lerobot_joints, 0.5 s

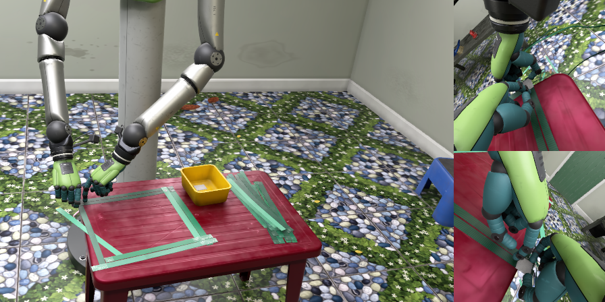R joints 26 1 -71 26 79 -4 -42, 450 -10 477, 2 2 -100, 75 66 2, 11, tips 17 29 107, 18 64 107, 6 45 66, -10 42 58, -21 41 53. L joints 11 11 -46 54 33 -25 -23, 399 68 497, -6 7 -100, -70 71 9, 0, tips 33 -78 94, 28 -105 123, 5 -41 64, -10 -38 59, -22 -37 55. Camera 1604 680 1397, -87 -18 -47, -26 96 11
{"right_j1.pos": 25.8, "right_j2.pos": 0.6, "right_j3.pos": -71.0, "right_j4.pos": 25.9, "right_j5.pos": 78.5, "right_j6.pos": -3.9, "right_j7.pos": -42.3, "right_grip.pos": 11, "right_thumb_x.pos": 17.0, "right_thumb_y.pos": 28.7, "right_thumb_z.pos": 106.5, "right_index_x.pos": 17.6, "right_index_y.pos": 64.4, "right_index_z.pos": 107.3, "right_middle_x.pos": 6.3, "right_middle_y.pos": 44.6, "right_middle_z.pos": 65.5, "right_ring_x.pos": -9.7, "right_ring_y.pos": 41.7, "right_ring_z.pos": 58.4, "right_little_x.pos": -21.2, "right_little_y.pos": 40.8, "right_little_z.pos": 52.8, "left_j1.pos": 10.8, "left_j2.pos": 11.3, "left_j3.pos": -45.9, "left_j4.pos": 54.4, "left_j5.pos": 33.2, "left_j6.pos": -25.1, "left_j7.pos": -22.8, "left_grip.pos": 0, "left_thumb_x.pos": 32.7, "left_thumb_y.pos": -78.2, "left_thumb_z.pos": 94.3, "left_index_x.pos": 28.3, "left_index_y.pos": -105.5, "left_index_z.pos": 122.5, "left_middle_x.pos": 5.3, "left_middle_y.pos": -40.6, "left_middle_z.pos": 63.7, "left_ring_x.pos": -10.2, "left_ring_y.pos": -37.7, "left_ring_z.pos": 59.1, "left_little_x.pos": -21.7, "left_little_y.pos": -37.2, "left_little_z.pos": 54.7}

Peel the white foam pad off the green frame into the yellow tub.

{"right_j1.pos": 24.8, "right_j2.pos": 0.8, "right_j3.pos": -66.6, "right_j4.pos": 27.3, "right_j5.pos": 67.0, "right_j6.pos": -5.4, "right_j7.pos": -35.1, "right_grip.pos": 0, "right_thumb_x.pos": 18.1, "right_thumb_y.pos": 30.7, "right_thumb_z.pos": 105.5, "right_index_x.pos": 18.6, "right_index_y.pos": 60.3, "right_index_z.pos": 106.3, "right_middle_x.pos": 6.3, "right_middle_y.pos": 43.6, "right_middle_z.pos": 69.5, "right_ring_x.pos": -9.9, "right_ring_y.pos": 41.2, "right_ring_z.pos": 62.1, "right_little_x.pos": -20.7, "right_little_y.pos": 39.3, "right_little_z.pos": 56.4, "left_j1.pos": 11.6, "left_j2.pos": 10.0, "left_j3.pos": -45.9, "left_j4.pos": 51.2, "left_j5.pos": 32.2, "left_j6.pos": -25.3, "left_j7.pos": -22.8, "left_grip.pos": 0, "left_thumb_x.pos": 32.9, "left_thumb_y.pos": -77.7, "left_thumb_z.pos": 94.6, "left_index_x.pos": 28.2, "left_index_y.pos": -109.8, "left_index_z.pos": 122.4, "left_middle_x.pos": 5.2, "left_middle_y.pos": -39.8, "left_middle_z.pos": 64.4, "left_ring_x.pos": -10.3, "left_ring_y.pos": -37.8, "left_ring_z.pos": 59.0, "left_little_x.pos": -21.5, "left_little_y.pos": -37.2, "left_little_z.pos": 54.6}
